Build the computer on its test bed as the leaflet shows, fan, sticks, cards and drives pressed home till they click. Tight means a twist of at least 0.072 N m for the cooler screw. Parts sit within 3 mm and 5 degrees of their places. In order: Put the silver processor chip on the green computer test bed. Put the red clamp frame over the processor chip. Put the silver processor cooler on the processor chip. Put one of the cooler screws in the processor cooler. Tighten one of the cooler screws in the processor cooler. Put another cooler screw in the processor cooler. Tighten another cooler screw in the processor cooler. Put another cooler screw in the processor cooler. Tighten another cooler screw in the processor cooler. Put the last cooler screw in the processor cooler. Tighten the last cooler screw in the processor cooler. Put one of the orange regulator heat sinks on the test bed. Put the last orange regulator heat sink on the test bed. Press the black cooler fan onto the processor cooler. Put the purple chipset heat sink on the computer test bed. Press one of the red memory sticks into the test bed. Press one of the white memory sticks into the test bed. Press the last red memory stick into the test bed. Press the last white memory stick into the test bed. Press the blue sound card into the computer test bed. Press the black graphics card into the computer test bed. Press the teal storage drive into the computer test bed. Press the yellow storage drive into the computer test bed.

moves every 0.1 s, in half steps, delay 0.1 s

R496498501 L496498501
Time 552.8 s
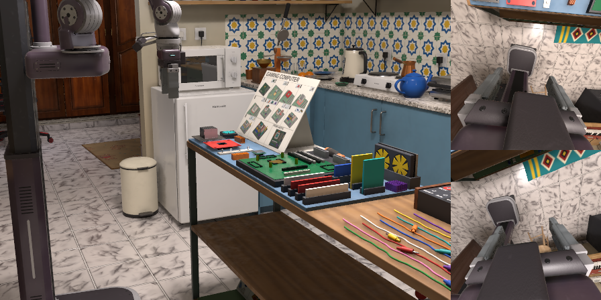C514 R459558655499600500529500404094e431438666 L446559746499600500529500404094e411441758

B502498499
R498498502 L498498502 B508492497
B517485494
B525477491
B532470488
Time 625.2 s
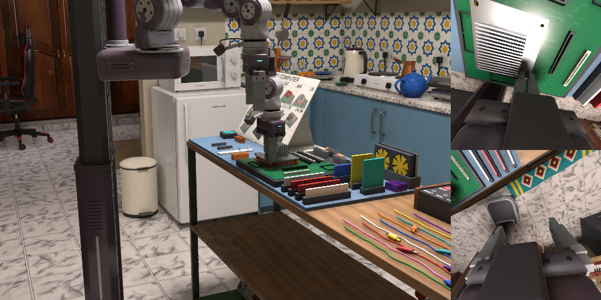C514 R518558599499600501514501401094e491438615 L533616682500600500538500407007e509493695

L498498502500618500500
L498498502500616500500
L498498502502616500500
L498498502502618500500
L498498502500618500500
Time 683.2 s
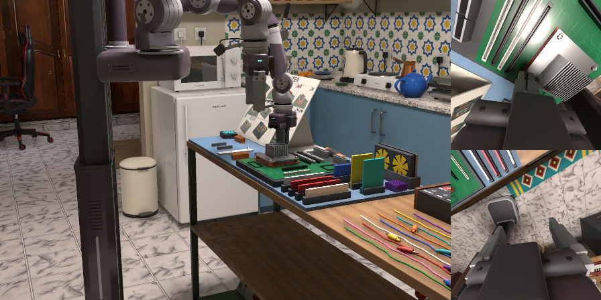C514 R518558599499600501514501401094e490439616 L545616712500600500425500433008e519493718

L498498502502614500500
L498498502502614498500
L498498502500614498500
L498498502500614500500
L498498502502610500500
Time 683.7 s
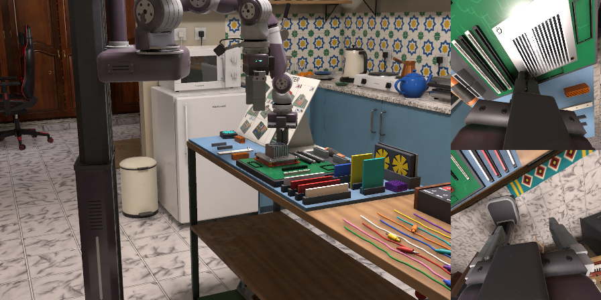C514 R518558599499600501514501401094e490439616 L545616712500600500405500532008e519493718

L498498502502588500500
L498496502500562500510
L498496502500534500505
hold
L496500501
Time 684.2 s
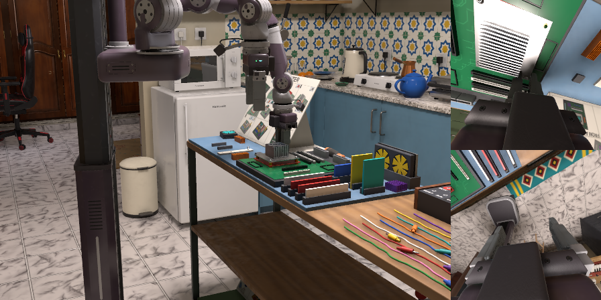C514 R518558599499600501514501401094e490439616 L545616712500600500449500586013e519493718

hold
hold
hold
L498498502500452500500
L499498504500404498500
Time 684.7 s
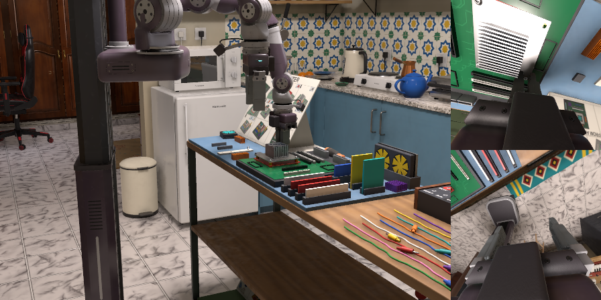C514 R518558599499600501514501401094e490439616 L545616712500600500446500584013e519493718

L499498504500388498500
L498498502498386500500
L498498500498386500500
L498498500500386500500
L498498502500386500500
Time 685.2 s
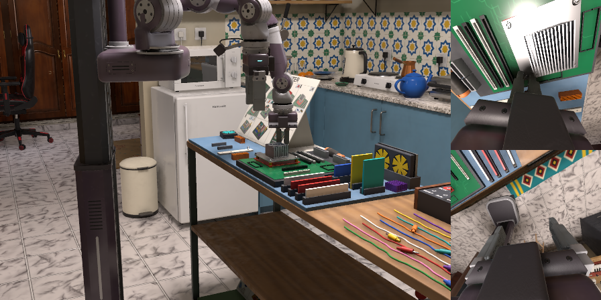C514 R518558599499600501514501401094e490439616 L545616713500600500400500495013e519493718

L498498502500386500500
L496498503498386500500
L498498500498386498500
Re500500500 L498498500500386500500e506498499
L498498500500384500500
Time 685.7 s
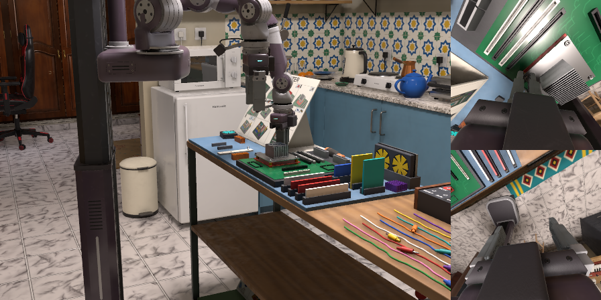C514 R518558599499600501514501401094e490439616 L545616713500600500456500410013e519493718

L496500503500386500500
L498500502498386500500
L498498500498386498500
L498498500500386498500
L496498501500386500500
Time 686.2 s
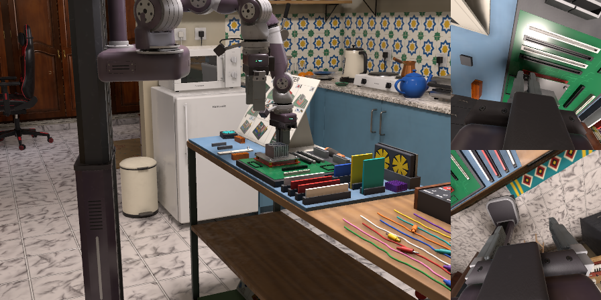C514 R518558599499600501514501401094e490439616 L545616713500600500557500418013e519493718

L498498502498386500500
L498498502498386500500
L498498502500386500500
L498498500500386500500
L498498500500386498500
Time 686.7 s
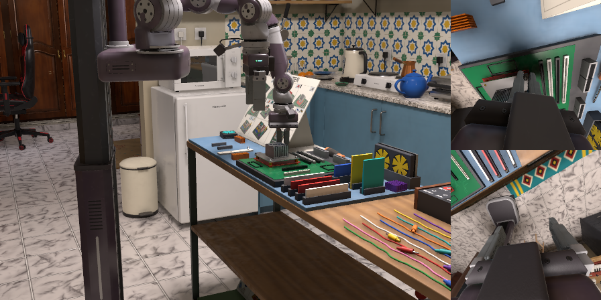C514 R518558599499600501514501401094e490439616 L545616713499600500599501511013e519493718

L498498500500386498500
L498498500500390500500
L498498500500412500500
L496500501500440500487
L496500501500468498500
